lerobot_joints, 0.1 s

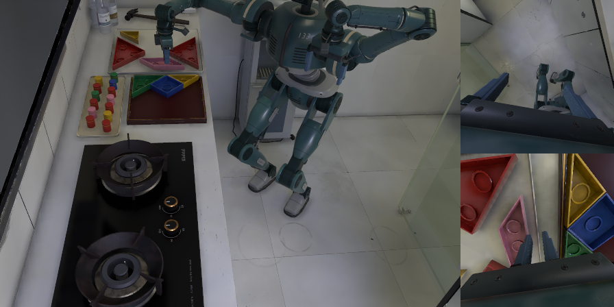R joints 75 90 -66 111 -87 98 59, 353 -451 74, 0 0 -100, 61 79 0, 21. L joints -9 134 41 109 -40 96 -138, 329 256 294, 0 0 -100, 0 -100 0, 110. Torso joints 263. Base. Camera 1493 732 1021, -60 -43 -67, -62 78 6
{"right_j1.pos": 74.8, "right_j2.pos": 90.4, "right_j3.pos": -66.5, "right_j4.pos": 111.1, "right_j5.pos": -87.0, "right_j6.pos": 97.6, "right_j7.pos": 58.5, "right_grip.pos": 19, "left_j1.pos": -8.8, "left_j2.pos": 133.6, "left_j3.pos": 40.7, "left_j4.pos": 109.4, "left_j5.pos": -40.2, "left_j6.pos": 96.0, "left_j7.pos": -138.1, "left_grip.pos": 100, "t1.pos": 262.6, "forward.pos": 0.0, "left.pos": 0.0, "turn_left.pos": 0.0}

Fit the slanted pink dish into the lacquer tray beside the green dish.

{"right_j1.pos": 73.1, "right_j2.pos": 92.4, "right_j3.pos": -67.3, "right_j4.pos": 107.7, "right_j5.pos": -87.6, "right_j6.pos": 95.3, "right_j7.pos": 59.5, "right_grip.pos": 19, "left_j1.pos": -8.8, "left_j2.pos": 133.6, "left_j3.pos": 40.7, "left_j4.pos": 109.4, "left_j5.pos": -40.3, "left_j6.pos": 96.0, "left_j7.pos": -138.1, "left_grip.pos": 100, "t1.pos": 262.6, "forward.pos": -0.3, "left.pos": 0.0, "turn_left.pos": 0.0}
